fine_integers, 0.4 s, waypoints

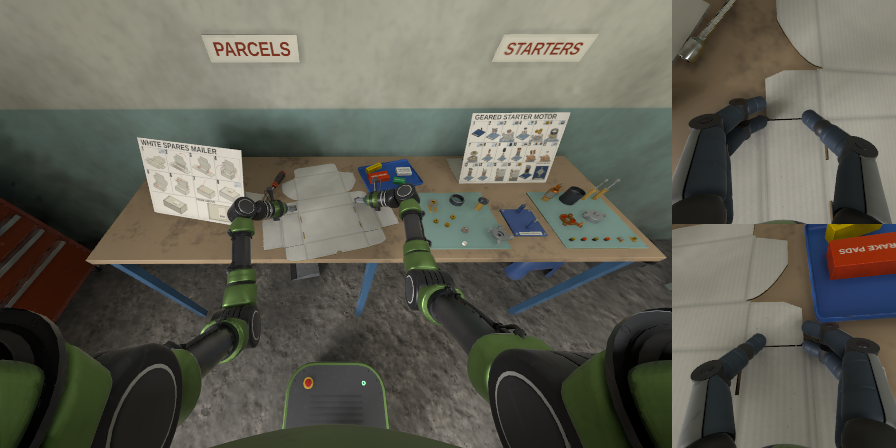R 797 -126 874, 70 26 -66, 30 -95 -5, 39, tips 0 -29 146, 12 28 147, -12 28 146. L 716 216 876, 60 -7 -80, 11 -98 16, 38, tips 0 29 145, 12 -28 147, -12 -26 146. Base. Head 0 53. Camera 109 0 1589, 60 0 -80, 0 -100 0
79689,-12620,87439,-26921,-3817,-11959,3943,0,-2871,14559,1152,2759,14665,-1151,2804,14635,71590,21583,87630,28589,2343,9417,3841,0,2870,14517,1151,-2753,14682,-1152,-2607,14591,0,0,0,2,9187

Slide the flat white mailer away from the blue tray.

74301,-13372,87253,-27342,-3232,-10854,3951,0,-2898,14564,1151,2803,14715,-1152,2803,14715,68088,21258,87347,28497,1605,9234,4019,0,2878,14512,1151,-2790,14690,-1151,-2998,14683,-6,25,1,2,9189
